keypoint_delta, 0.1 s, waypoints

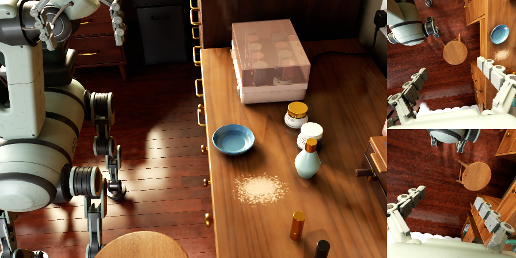R -476 446 510, 0 100 0, 100 0 3, 116. L -227 366 656, 0 100 0, 100 0 3, 116. Camera 1419, -4 67 74, 100 6 0

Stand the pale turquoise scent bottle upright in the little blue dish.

L500500500460500499540500501
